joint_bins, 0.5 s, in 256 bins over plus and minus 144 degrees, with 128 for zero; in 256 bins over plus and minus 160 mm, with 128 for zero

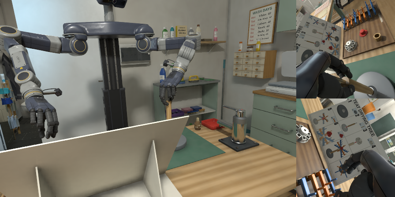R joints 68 94 -128 91 29 1 45, 544 -334 166, 34 -9 -94, 78 59 23, 46, tips 15 17 124, 24 77 125, 6 77 125, -10 40 66, -21 39 60. L joints 51 88 -104 87 114 -47 -44, 502 154 204, -1 0 -100, -37 93 0, 15, tips 17 -30 124, 24 -58 125, 6 -62 124, -10 -43 56, -22 -42 51. Torso joints 713. Base. Camera 1178 -178 402, -92 32 -23, 34 94 -5

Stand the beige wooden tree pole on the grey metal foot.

128 128 128 128 128 128 128 122 128 128 128 128 128 128 128 128 128 128 128 128 128 128 128 111 126 134 102 136 93 79 1 128 128 128 128 128 128 128 128 128 128 128 128 128 128 128 126 128 128 128
